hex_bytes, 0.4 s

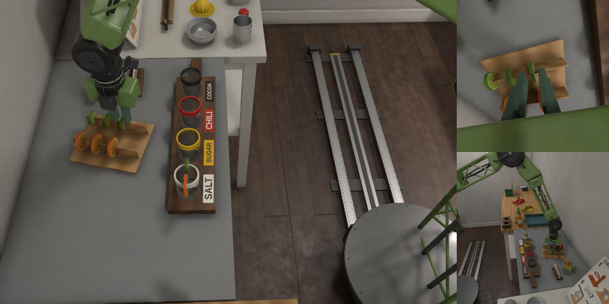R -250 831 655, 0 100 0, 98 0 -21, 20. Base. Camera 881, 1 83 56, 100 -1 0

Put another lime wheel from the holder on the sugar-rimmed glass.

800804856800800800CEC800800800
